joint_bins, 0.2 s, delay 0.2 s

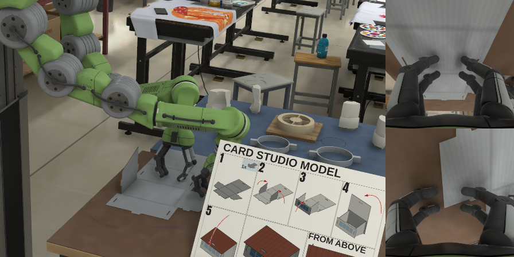R joints -5 39 24 26 144 119 -11, 620 -135 1, -14 6 -99, -90 41 16, 39, tips 18 -27 130, 18 28 130, -18 28 131, -18 -28 130. L joints -25 7 31 73 144 134 -29, 483 -53 22, -4 -24 -97, 99 -14 0, 41, tips 19 28 146, 18 -28 146, -18 -28 147, -18 28 147. Torso joints 733. Base. Camera 817 -1746 897, -15 91 -39, 98 19 7

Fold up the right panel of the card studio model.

127 117 138 133 125 134 126 80 128 128 128 128 128 128 128 128 128 128 127 128 128 128 128 128 128 128 128 132 128 128 128 128 128 128 128 128 128 128 128 128 128 128 128 128
